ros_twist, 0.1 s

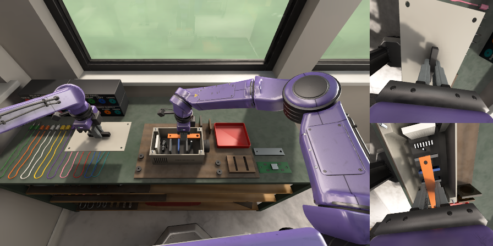R 515 -41 147, 0 0 -100, 99 -10 0, 21. L 537 319 180, 0 0 -100, 100 -9 0, 13. Base. Head -6 52. Camera 126 -7 727, 62 -6 -78, -10 -100 0

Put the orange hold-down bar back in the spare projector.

right_twist: {linear: {x: -0.001, y: 0.020, z: -0.049}, angular: {x: 0.00, y: 0.00, z: 0.00}}
right_gripper: {position: 0.015}
left_twist: {linear: {x: 0.000, y: 0.000, z: 0.000}, angular: {x: 0.00, y: 0.00, z: 0.00}}
left_gripper: {position: 0.007}
cmd_vel: {linear: {x: 0.000, y: 0.000}, angular: {z: 0.00}}
head: {pan: 0.00, tilt: 0.00}
